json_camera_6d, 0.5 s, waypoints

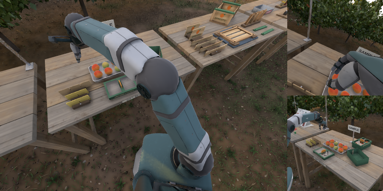R -354 -204 574, -31 61 73, -40 -78 49, 27, tips 15 25 125, 21 67 125, 4 68 125. Base. Camera 594, 0 -54 -84
{"arm": {"position": [-0.354, -0.204, 0.574], "rotation": [-0.863, 0.135, -0.487, -0.396, -0.779, 0.486], "gripper": 0.027, "thumb": [0.015, 0.025, 0.125], "index": [0.021, 0.067, 0.125], "middle": [0.004, 0.068, 0.125]}, "base": [0.000, 0.000, 0.000]}

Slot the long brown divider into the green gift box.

{"arm": {"position": [-0.433, -0.114, 0.604], "rotation": [-0.815, 0.150, -0.559, -0.463, -0.749, 0.474], "gripper": 0.027, "thumb": [0.015, 0.025, 0.125], "index": [0.021, 0.068, 0.125], "middle": [0.004, 0.068, 0.125]}, "base": [0.000, 0.000, 0.000]}
